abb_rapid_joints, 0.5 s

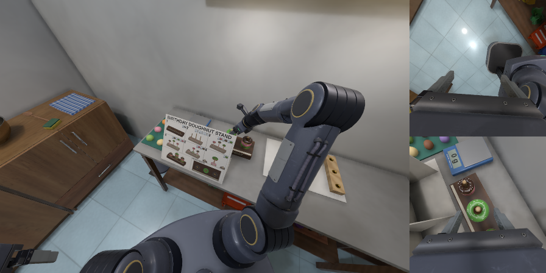R joints 6 25 -21 100 28 33 103, 527 -328 953, 43 25 -87, 50 -87 0, 73. L joints -13 -43 -27 121 -38 94 -12, 142 401 1086, 0 0 -100, 0 -100 0, 110. Torso joints 519. Base. Camera 47 -20 1530, 63 -17 -76, -26 -96 0
T_ROB_R: MoveAbsJ [5.6,25.2,-20.6,100.0,27.7,33.4,102.9], vmax, fine, tool0;
T_ROB_R: g_MoveTo 73.1;
T_ROB_L: MoveAbsJ [-13.0,-42.7,-26.7,120.8,-37.8,94.4,-12.2], vmax, fine, tool0;
T_ROB_L: g_MoveTo 110.0;
Set_torso [518.9];
Set_base [0.0,0.0,0.0];

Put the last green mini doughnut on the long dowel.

T_ROB_R: MoveAbsJ [3.8,10.8,-26.1,103.2,19.6,43.9,105.6], vmax, fine, tool0;
Set_base [0.0,0.1,0.0];
